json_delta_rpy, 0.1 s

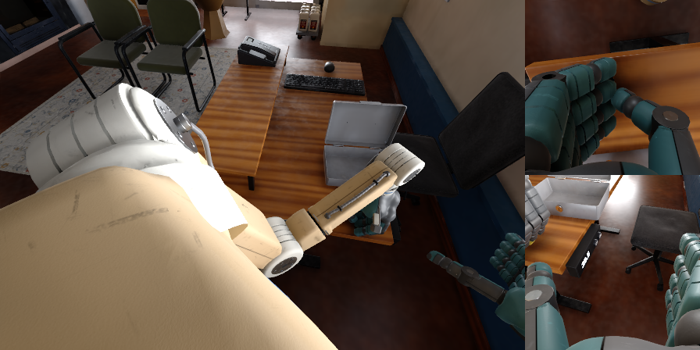R 603 -103 100, 45 79 -41, 87 -50 -1, 156, tips 0 -96 181, 43 93 184, 14 93 184, -14 93 184, -43 93 184. L 490 146 32, 2 0 -100, -63 78 -1, 0, tips 0 12 179, 43 -6 183, 14 -6 183, -14 -6 183, -43 -6 183. Camera 66 61 661, 34 51 -79, 83 -56 -1

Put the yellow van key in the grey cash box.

{"left": {"position": {"x": 0.4, "y": 0.5, "z": 5.3}, "rotation": {"roll": -0.4, "pitch": -1.2, "yaw": 0.0}}}
